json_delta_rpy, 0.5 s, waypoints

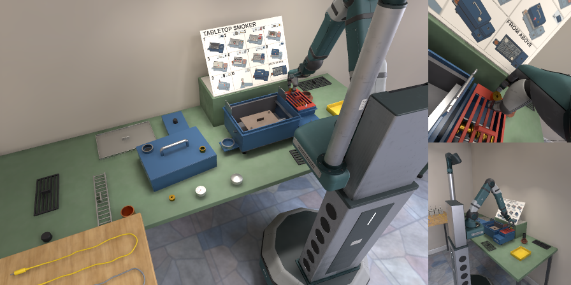R 531 -20 158, 1 0 -100, 100 -8 1, 15, tips 17 25 125, 15 66 126, 7 45 69. Base. Camera -532 672 960, 70 -18 -69, -28 -96 -3

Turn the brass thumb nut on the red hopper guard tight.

{"arm": {"position": {"x": 0.1, "y": -0.2, "z": 0.1}, "grip": 0.00, "thumb": {"thumb_x": -12.5, "thumb_y": 13.0, "thumb_z": -0.8}, "index": {"index_x": 12.4, "index_y": -12.1, "index_z": -1.8}, "middle": {"middle_x": 0.0, "middle_y": -0.1, "middle_z": -0.3}}}
